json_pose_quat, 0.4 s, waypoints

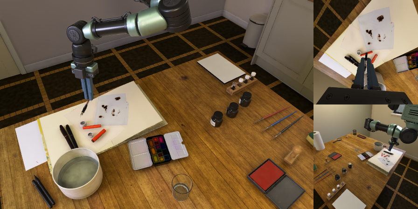R 271 -197 145, 13 -9 -99, 52 85 -1, 6. Camera 935 -113 746, -67 18 -72, 25 97 0
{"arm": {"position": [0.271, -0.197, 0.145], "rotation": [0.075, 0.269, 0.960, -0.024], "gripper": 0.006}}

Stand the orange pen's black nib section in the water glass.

{"arm": {"position": [0.351, -0.143, 0.154], "rotation": [-0.001, 0.470, 0.883, 0.002], "gripper": 0.004}}
